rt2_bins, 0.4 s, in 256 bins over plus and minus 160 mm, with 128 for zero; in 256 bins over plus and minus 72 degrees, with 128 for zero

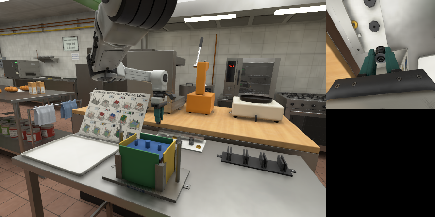R 858 189 140, 1 0 -100, -100 5 -1, 25. Base. Camera 43 -169 400, 90 37 -22, 39 -92 3

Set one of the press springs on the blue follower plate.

0 63 118 151 128 128 128 255 128 128 128
